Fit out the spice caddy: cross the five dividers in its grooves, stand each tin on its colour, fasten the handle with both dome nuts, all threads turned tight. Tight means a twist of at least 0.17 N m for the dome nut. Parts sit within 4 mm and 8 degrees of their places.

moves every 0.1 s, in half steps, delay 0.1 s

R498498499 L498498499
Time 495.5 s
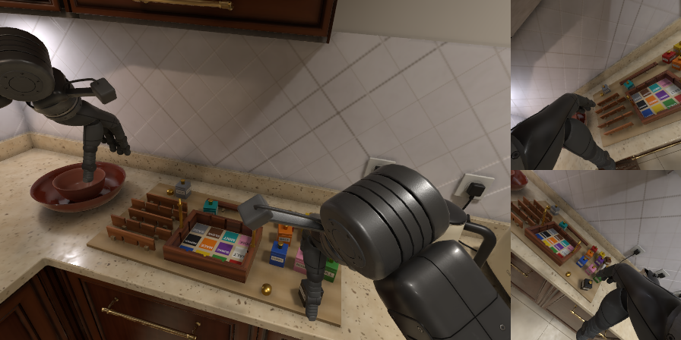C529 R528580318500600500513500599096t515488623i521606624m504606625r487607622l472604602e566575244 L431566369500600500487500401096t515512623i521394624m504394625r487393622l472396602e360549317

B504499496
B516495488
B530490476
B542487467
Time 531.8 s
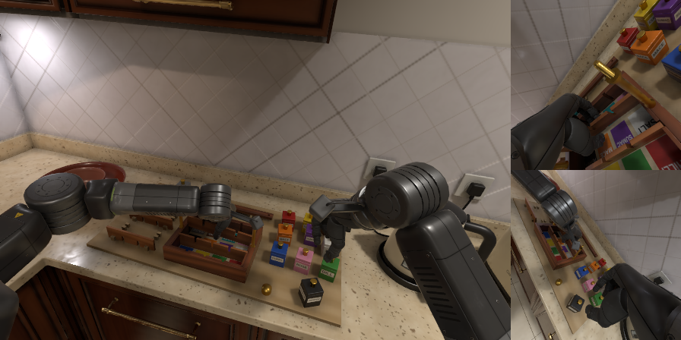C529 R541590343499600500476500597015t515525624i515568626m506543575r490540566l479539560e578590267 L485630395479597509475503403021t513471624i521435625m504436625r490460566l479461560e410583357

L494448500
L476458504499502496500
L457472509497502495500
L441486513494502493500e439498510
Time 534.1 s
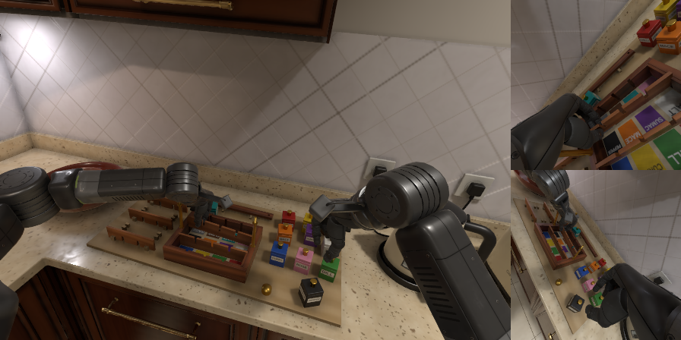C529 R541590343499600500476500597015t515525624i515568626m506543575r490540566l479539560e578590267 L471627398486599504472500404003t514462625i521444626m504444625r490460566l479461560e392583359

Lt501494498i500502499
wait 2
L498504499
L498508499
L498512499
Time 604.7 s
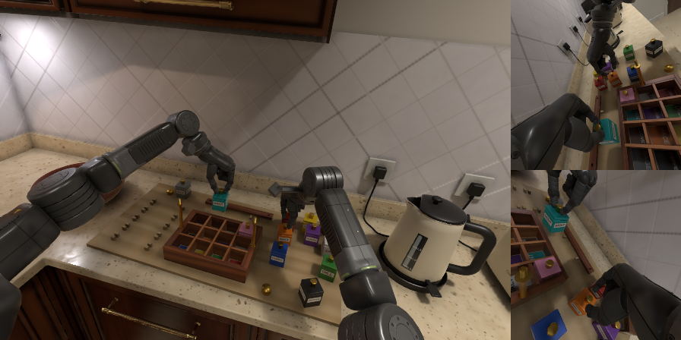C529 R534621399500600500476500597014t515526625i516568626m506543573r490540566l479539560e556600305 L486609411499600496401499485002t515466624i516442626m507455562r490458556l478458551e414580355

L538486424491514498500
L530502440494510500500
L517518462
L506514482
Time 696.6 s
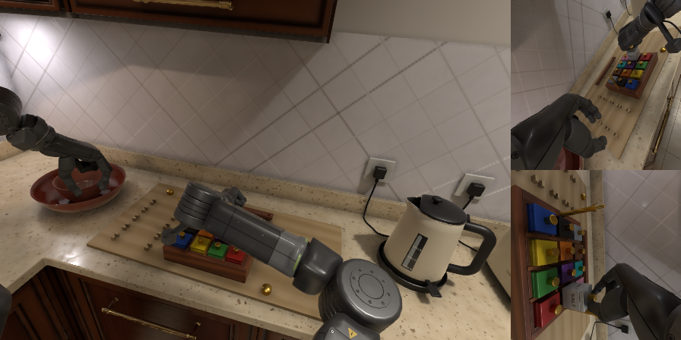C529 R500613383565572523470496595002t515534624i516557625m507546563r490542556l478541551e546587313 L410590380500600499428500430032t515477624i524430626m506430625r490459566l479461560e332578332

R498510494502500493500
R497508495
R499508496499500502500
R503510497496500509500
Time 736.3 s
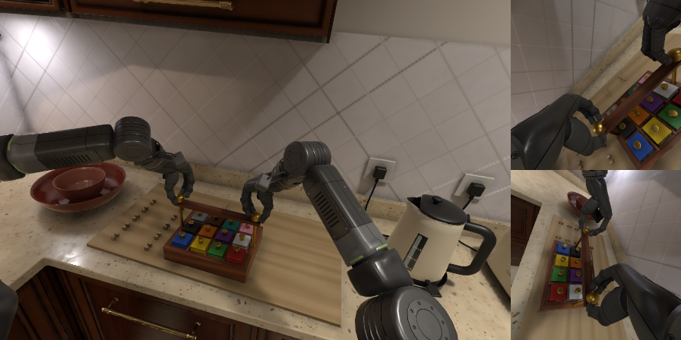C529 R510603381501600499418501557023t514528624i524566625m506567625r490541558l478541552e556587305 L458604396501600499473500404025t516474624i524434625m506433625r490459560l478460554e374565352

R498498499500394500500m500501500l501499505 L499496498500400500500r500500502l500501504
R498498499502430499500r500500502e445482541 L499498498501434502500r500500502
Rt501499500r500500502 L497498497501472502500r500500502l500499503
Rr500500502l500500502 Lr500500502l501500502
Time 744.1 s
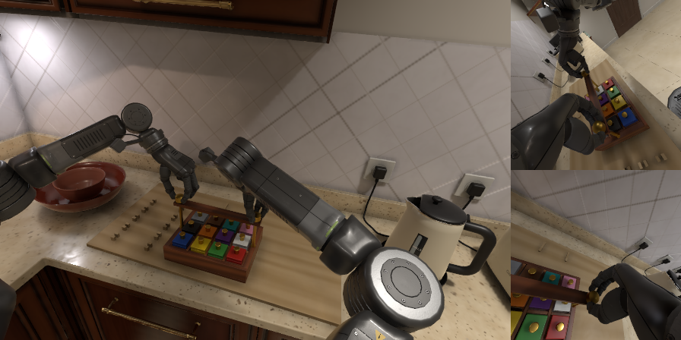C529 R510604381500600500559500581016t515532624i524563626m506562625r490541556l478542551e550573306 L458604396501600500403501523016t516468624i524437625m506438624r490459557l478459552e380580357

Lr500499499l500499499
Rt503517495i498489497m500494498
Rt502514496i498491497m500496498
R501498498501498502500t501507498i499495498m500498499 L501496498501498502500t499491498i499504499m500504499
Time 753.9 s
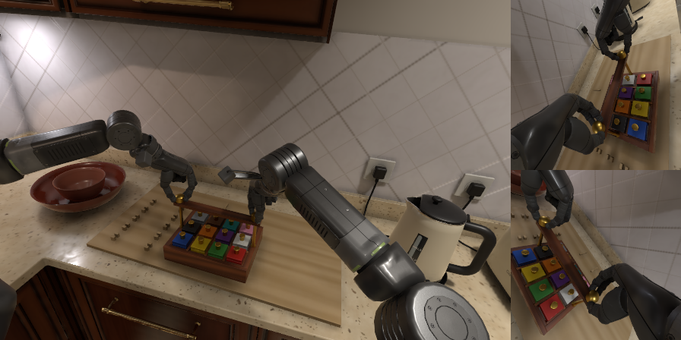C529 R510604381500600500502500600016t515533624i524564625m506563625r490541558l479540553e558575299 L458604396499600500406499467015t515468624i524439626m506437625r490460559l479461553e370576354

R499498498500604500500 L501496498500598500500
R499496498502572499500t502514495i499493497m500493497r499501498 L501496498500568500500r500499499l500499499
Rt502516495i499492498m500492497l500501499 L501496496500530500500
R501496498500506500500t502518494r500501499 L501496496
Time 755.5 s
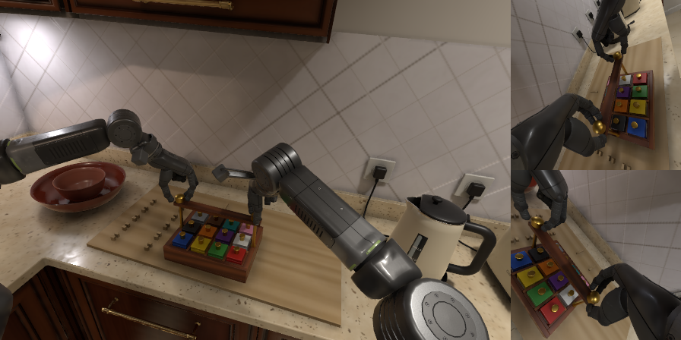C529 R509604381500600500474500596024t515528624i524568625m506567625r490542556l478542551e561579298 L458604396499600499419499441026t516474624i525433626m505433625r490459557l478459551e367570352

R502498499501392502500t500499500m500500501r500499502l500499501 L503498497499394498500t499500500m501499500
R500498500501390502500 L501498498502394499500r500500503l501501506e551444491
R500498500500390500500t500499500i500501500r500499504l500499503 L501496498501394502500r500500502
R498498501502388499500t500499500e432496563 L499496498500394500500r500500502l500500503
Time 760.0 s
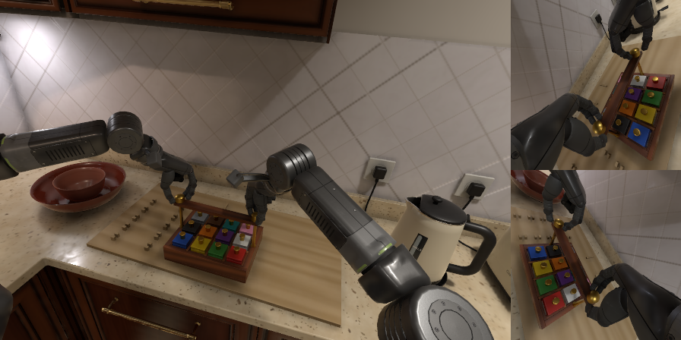C529 R510604380500600499450501587026t516527624i523567625m506569626r490542556l478542551e560582299 L458604396500600499437499423027t517474625i524432626m506433625r490458557l478459553e370564351

R500498500501390502500r500499504l500499503 L500498500500394500500l501502505
R498498499501390502500t499499500r500499504l501499504 L501496498502394499500r500502503l500500503
R498496499502404501500r500500504l501499504 L501496496502406499500r500502503l500499503e584470497
R495498497502440499500r500500504l501499504 L499498496501442502500r500501503l500500502
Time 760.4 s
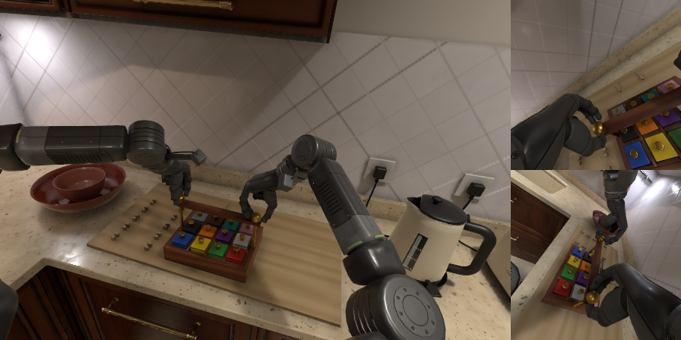C529 R510604381499600499404499529027t515526624i523568625m506569626r490540561l478540555e549584310 L459604396501600500504500400027t515475625i523432626m506432625r490460562l478461558e384556350

L497498497
Rr500500502l500500502 Lr500499501
Rl500500501 Lr500499501
R499498498r500500501 Lr500499501
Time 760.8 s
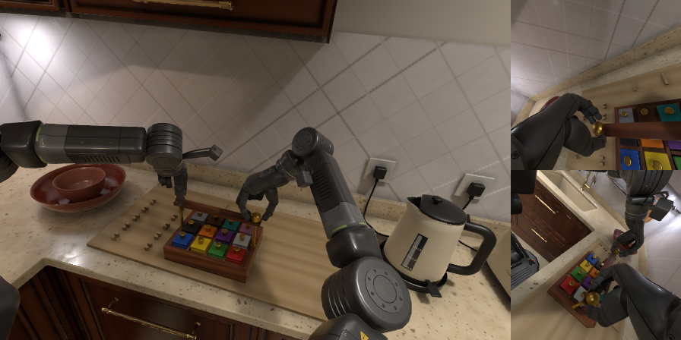C529 R510604381500600500401500512027t515526624i523568625m506569626r490540565l479539559e547584312 L458604396500600500521500402027t515475625i523432626m506432625r490460565l478461559e387555349

hold
Lr500500501
R500500500
hold
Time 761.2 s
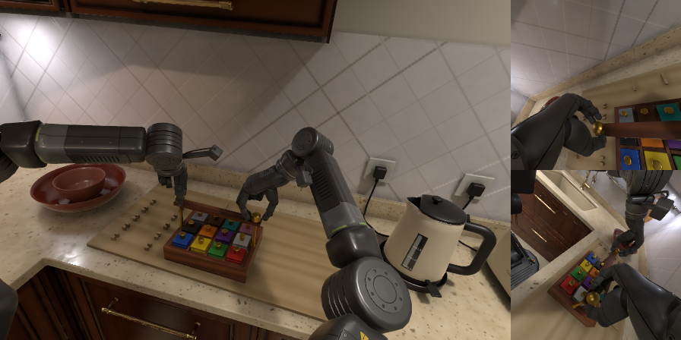C529 R510604381500600500401500512027t515526624i523568625m506569626r490540566l479539559e547584312 L458604396500600500521500402027t515475625i523432626m506432625r490460566l478461559e387555349

hold
hold
Rt500503500i500498500m500495499 Lt500495500i500506500m500504500
R498498499502502499500t500504500i500497500m500494499 L499498496500502500500t500494500i500507500m500505500
R498498501i500497500 Lt500494500i500507499
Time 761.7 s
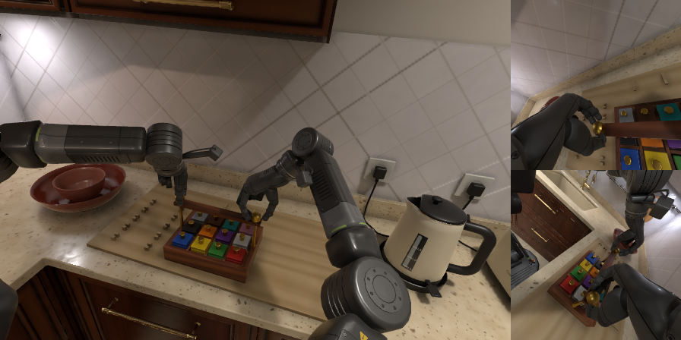C529 R510604381500600500401500513022t515528624i523566625m506565625r490540566l479539559e547584312 L458604396500600500520500402021t515471625i523436626m506435625r490460566l478461559e387555349

R500496500500504500500t500504500i500497500m500495500 L499496496502504499500t500495500i500503499m501500500
R499496498500506500500i500496500m500501500 L499496496502506499500t500496499i500505499m500503499
R499496496500510500500t500499500i500501500m501500500 L499496496500510500500t501488496i499508498m500507497r500500498l501500498
R499498496500522500500t500506498i500497499m500497498r500500499e520498482 L499498498500522500500t502482493i498511496m499511495r500500497
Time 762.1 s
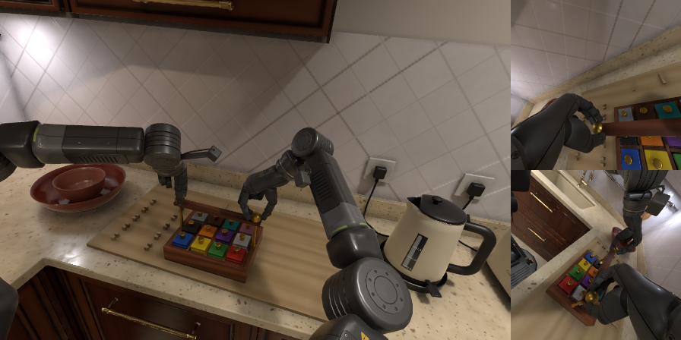C529 R510604381500600500401500517019t515530624i524565625m506564625r490540566l479539559e548584311 L458604396500600500516500401017t515469625i524438626m506435626r490460566l478461559e385555349

R499498498500538500500t501514496i499494498m500493497r500500497l500500497 L499498498499538498500t502481493i498511496l501499497
R499498496499566498500t501513496l501500497 L497496497499564498500t501480493m500511496r500500497e445518502
R499496496499592498500t502512496m500494498r500500497 L497496497500588500500r500500497l501500498
R497496497502606499500t502513496i499494498r500500497l501501498 L497496497500602500500r500500497l500500498
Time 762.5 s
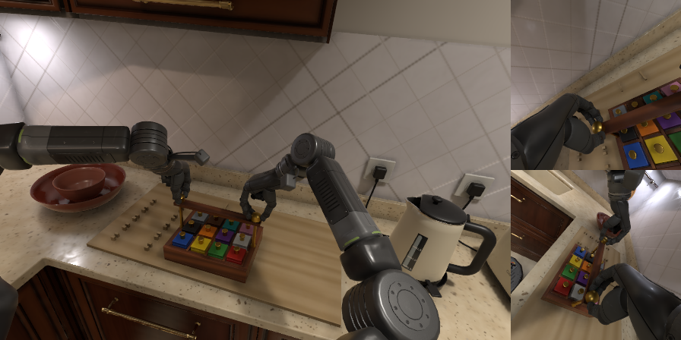C529 R510604381501600499417501556016t514532624i524564625m506562624r490540563l479539556e556583303 L458604396500600500475500403015t516468624i524439625m506436625r490460562l479460556e375559350

R497496497502608501500t503514496i499493498m500493498l500500498 L498496499499604498500m500510496r500500497l500500498
R497496497502608501500t503516495i499492498m499492497r500500497l500500498e516464473 L498496499499602498500e463552510
R497496497500608500500t503518494i499492498r500500497l500500498 L498496499499602498500r500499497l500499498
R495496497500610500500i499491498m500492497l500501498 L500496500500604500500
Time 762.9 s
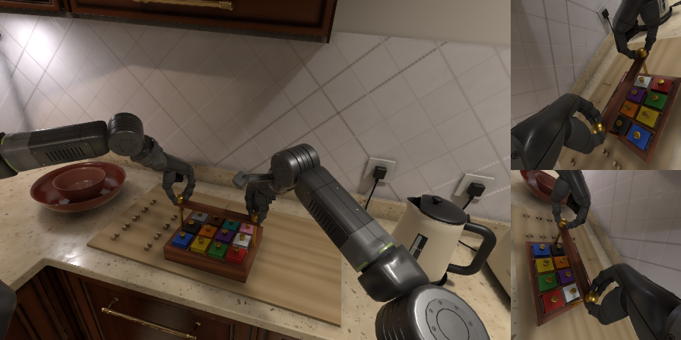C529 R510604381501600500478500598015t515532624i524564625m506561625r490540559l479540554e561577297 L458604396500600499417499444015t516468624i524440625m506437625r491460559l479460554e367569352

R496496499500608500500m500492497r500501498l500501498 L500496500500604500500
R496496501500608500500t504518494l500501498e448456538 L500496500502604499500r499499498l500499498
R496496501500602500500 L500496500501598498500
R498496501499568498500r499501499l500501499 L500496500499566498500
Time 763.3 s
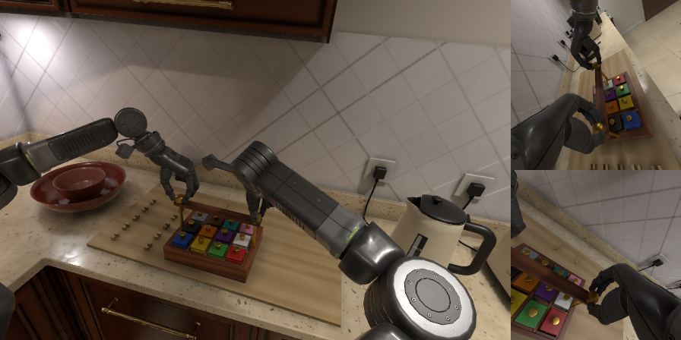C529 R510604381499600500550500587015t514531624i524563625m506561625r490541557l478541552e552569303 L458604396500600500401500511015t517469624i524440625m506437625r490459556l478458551e376578357

R498496501499528498500 Lr500498499
L501496498
Rt505519494i498492497r500501499
hold
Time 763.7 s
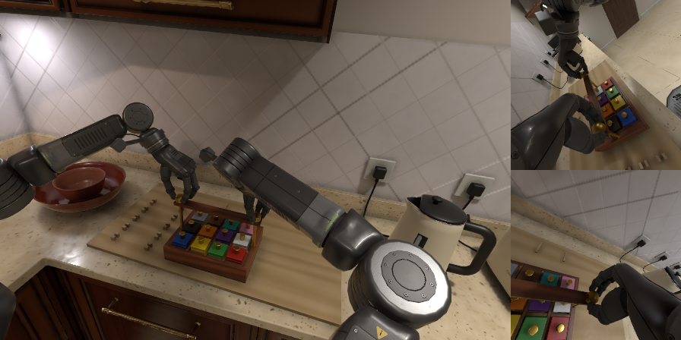C529 R510604381500600500560500580015t514531624i524563625m506561625r490542557l478542551e550568305 L458604396501600499403501523015t517469624i524440625m506437625r490457556l478458551e380579357

Rt503511497i499496498m500496498 Lt499489497i499505499m500505498e501488498
R498496499500494500500t500501500i501500500m500499500r500499500 L501496498501494502500t500499500i500501500m500501500
R496498499500486500500t500499500i501501500m500501500 L500496500501486502500t500501500i500499500m500499500
R495498497500474500500t500499500i500502501m500502500 L500498500501474502500t500501500i500498500m500498500
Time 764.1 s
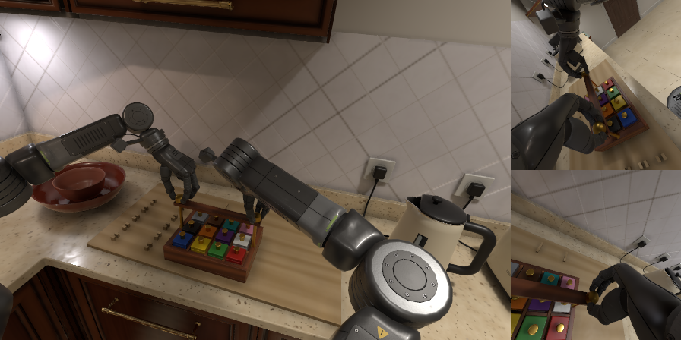C529 R510604381500600501557499582018t514530624i524564625m506562625r490541556l478542551e551568304 L458604396500600499402501519018t517471625i524439626m506437625r490457556l478458551e379578357

R497498497500452500500t500499499i500502500m500502499 L498498499501452502500t500501500i500498500m500497500
R499498496500422500500t500498500i500503500m500502500 L498498499501424502500t500501500i500498500m500497500
R501498496498402501500t500497500m500502500e545534466 L497498497502406499500t500503499i499497499m500497500
R501498496500394500500m500502500 L498498494502400499500i499497499e460450475
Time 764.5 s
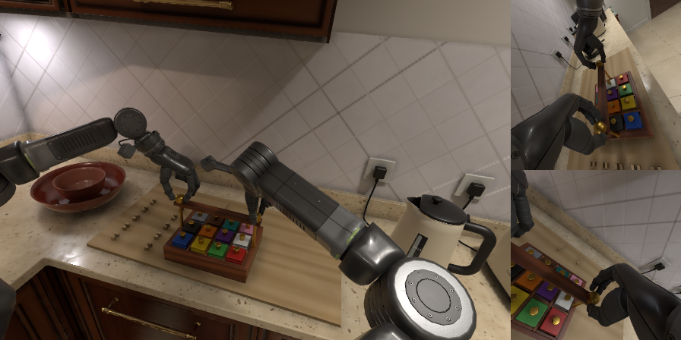C529 R509604381501600500512500599023t513528624i524567625m506565625r490541556l478542551e558573299 L458604396499600500404499472023t517473625i524435625m506433625r490457556l478458551e369574354

R501498498501394502500t500499500 L500498494500400500500m500499500r500501501l500500501
R502498499501394502500t501499500m500501500r500499502l500498502 L501496498500398500500t499501500i500498500r500502504l500502504
R502498499501394502500m500501500r500499506l501498503 L501500498500398500500l500501503
R500498500501392502500l501498503 L502498499500398500500r500501506l501502505
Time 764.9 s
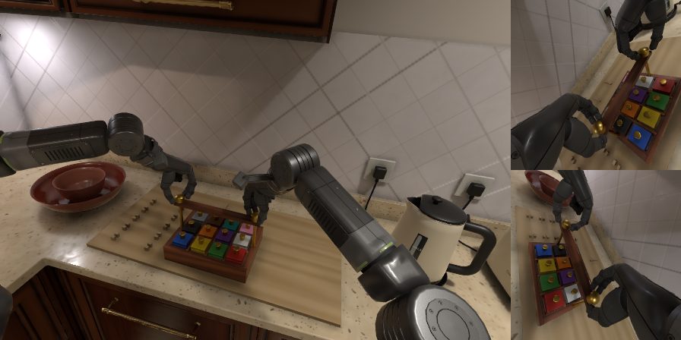C529 R510604381500600500442500581026t514526624i524567625m506567625r490540559l478540553e560581299 L458604396500600499444499417027t516475624i524433625m506432625r490459559l478460554e369563350

R500498500500390500500l501499504 L501498498500396500500t499499500l500500503e570448492
R500498500500390500500i499501500r500500502 L501496498500394500500l500500503
R499498498500402500500r500500502l500500503 L499496498502404499500r500500502l500500502
R497498497501440502500r500500502l500500503 L499496496500442500500r500500502
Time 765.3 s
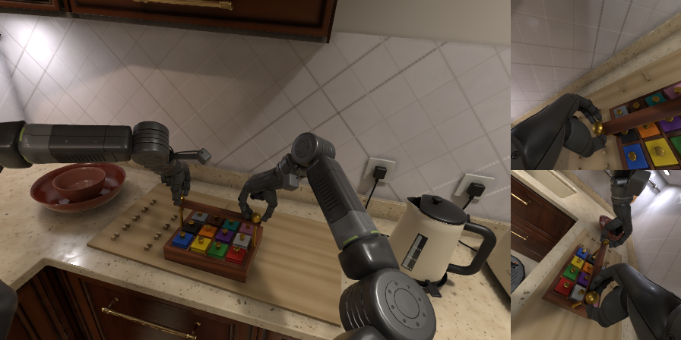C529 R510604381499600500401499515026t514526624i524568625m506567625r490540564l479539557e549584310 L459604396501600500518500402027t515474624i524432625m506432625r490459563l478460558e384555349

Rr500500502l500500502 L497498497r500500502
Rr500500502l500500502 Lr500500502l501500501
L499498496501500502500
Rm501501500 Lr500501501
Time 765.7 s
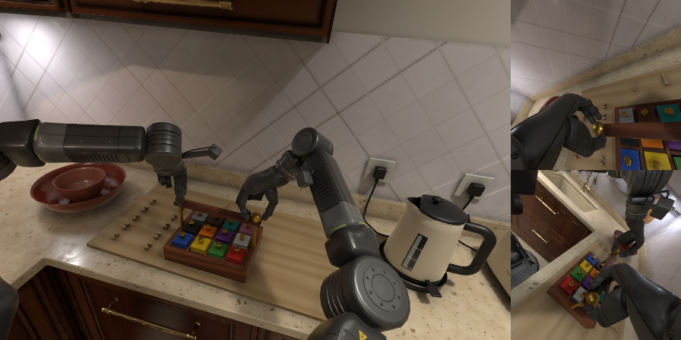C529 R510604381499600500401499511027t514526624i523568625m506567625r490540566l479539559e547583312 L458604396500600500521500402027t515474624i524432625m506432625r490459566l479460559e387554349

Rm501500500 Lm500501500
R499498498501500498500t501504500i500496500m500496500 L499500498500502500500t500496500i500503500m500505500l500501501
R499498498501502498500
Ri500496500m500496500 L497498495500502500500t500496500i500504500m500505500
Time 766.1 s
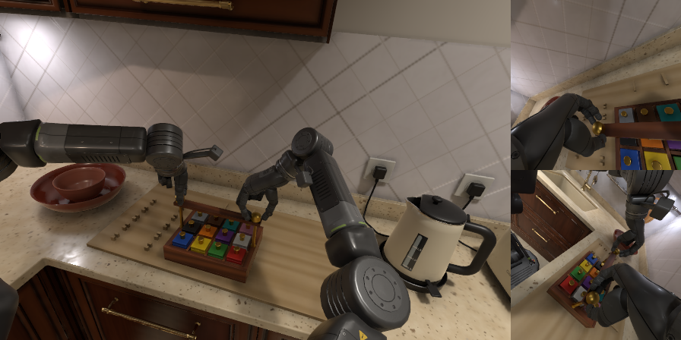C529 R510604381500600500401500511021t515528624i523565625m506565625r490540566l478539559e547583312 L458604396500600500520500402022t515472624i524434625m506436625r490460566l479461560e387554349

R501498498499504498500t500500501i500496500m500496500 L497496495500504500500t500501500i500504500m500501500
R501498498499504498500t500498500i500496500m500501500 L497498497500506500500
R499496498500506500500t500499500i501500500m500499500e505492495 L499498496500506500500t500496499i499501500m500503499
R501498498500518500500t501508498i499497499m500496498r500500499l500500499 L499498496500516500500t501488497i499504498m500507497r500499498l500499498e489498499
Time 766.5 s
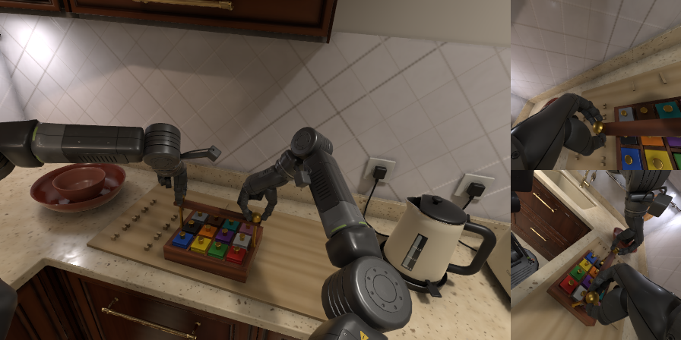C529 R510604381501600500401501514021t515528624i524563626m506565625r490540566l478539559e547583311 L458604396500600500517500402020t515472624i524436625m506436626r490460566l479461560e386554349

R501498496500532500500t501515496i499494498m500493497r500500497l501500497 L499498496500532500500t501486496i499505498m500507497r500500497l501500497
R501498496502558499500t501511497i499495498m500494498 L499496496500558500500t500489497r500500497l501500497
R499498496502586499500t501511497i499494498m500493497r500500497l501501497 L499498498500582500500t500489497i499506498m500507497r500500497l501499497
R499496496500604500500t502513496i499493498m499492497r500500497l501501497 L499496498500598500500t500489497i499507498r500500497l501500497e429540504
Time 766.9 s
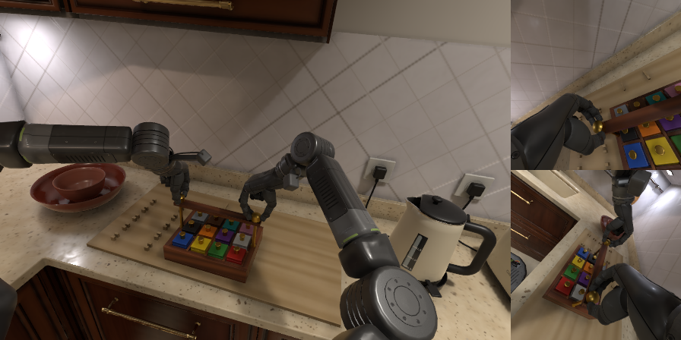C529 R510604381501600500413501550017t515531624i524563625m507564625r490540563l479539556e556583304 L458604396499600500481500402017t516469624i524436625m506437625r490460563l479461556e377557349

R499496496500608500500t502514496m499491497 L499496496499604498500r500500497l500500498
R499496498500608500500t502516494i498492497m499490496r500500497l500500498 L499496496499604498500t501487496r500500497l500500498
R499496496502606499500i498491497r500500497l500500498 L499496496501602498500t501485496i499508498m499509497r500500497l500500498
R499496496502606499500t502516495l500500498e489452497 L499496498502600499500t501483494i499509497m499510496l500499498
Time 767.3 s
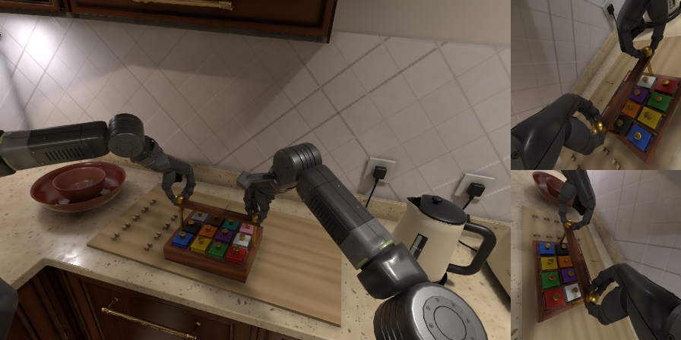C529 R510604381501600499470502595016t515532623i524562625m505562625r490540559l479540554e561577297 L458604396500600500421500439017t515469624i524436625m506437625r490460559l479460554e367568351

R499496498502606499500r500501498l500501498 L499496498500602500500r500499498l500499498
R499496498500608500500 L501496498500602500500
R499496498500608500500 L501496498499604498500m500509496l500499499e566532524
R499496498502584499500t502517495m500492497r499501499l500501499 L501496496501580498500t501484495r499499499l500499499
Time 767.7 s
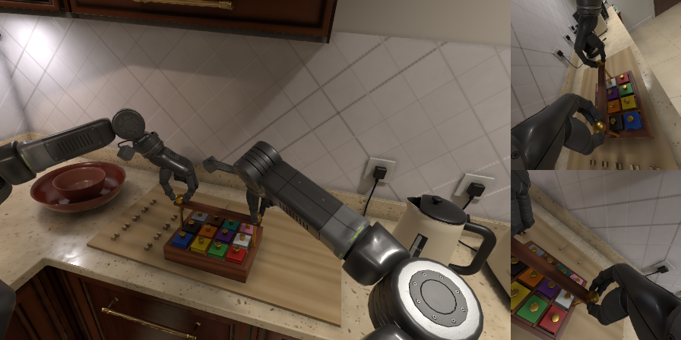C529 R510604381500600499543501590016t515531624i524562625m505562624r490541557l479541552e553569302 L458604396500600500400500505016t516468623i524437625m506438625r491459557l479459552e375577356

R499496498502542499500 L501496496502540499500
hold
Rr500501499 L501496496501502502500i498508498r500498499
hold
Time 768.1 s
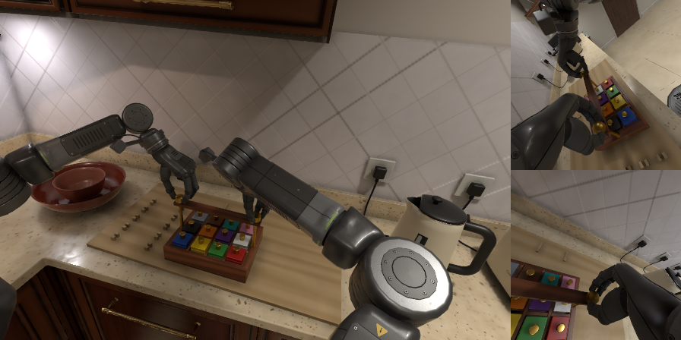C529 R510604381500600500559500581015t514531624i524562625m505562625r490542556l478542551e550567304 L458604396500600500403500523016t515469624i523437625m506438625r490458556l478459551e379578357

L501496496500500500500
Rt502512496i499495498m500495498 L499496496500498500500t501488497i499506499m500506498
R501496496500496500500t501504499i500498499m500498499 L499496496500496500500t500496499i500502499m500502499r500501500
R499496496501490502500t500499500i500501500m500501500 L499496496499490502500t500501500i500499500m500499500
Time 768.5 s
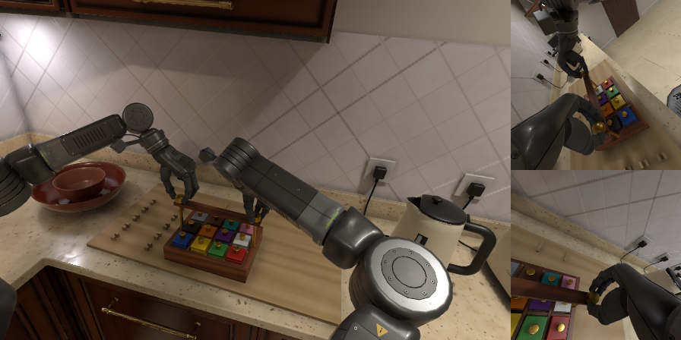C529 R510604381500600499558500581016t514531624i524562625m505562625r490542556l478542551e550567304 L458604396500600500402500522017t515470624i523437625m506438625r490457556l478459551e379578357

R499496496501478502500t500499500i500501500m500501500 L499498496499476502500t500501500i500498500m500499500
R499498496500460500500t500498500i500502500m500502500 L499498498500460500500t500502500i500498500m500498500
R499498496500430500500t500498500i500502500m500502500e538520471 L499498498500434500500t501502500i500497500m500498500e455482485
R499500496500406500500t500498500i500502500m500502500 L499498496500412500500i500499500
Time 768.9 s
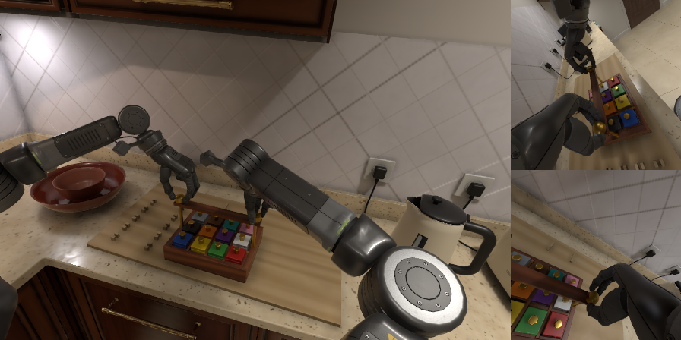C529 R509604381500600499533501594021t514528624i524565625m505565625r490542556l478542551e555570301 L458604396499600499400499494022t515472624i523434625m506435625r490458556l478459551e373576355

R501498496501396502500 L501496496500400500500
R503500497501394502500m500502500r500499502l500499501 L501498496502398499500i500501500e479444476
R502498499501394502500t500499500 L501498498500400500500m500500499
R502498499502394501500 L499498498500400500500m500498500r500501502l500501501
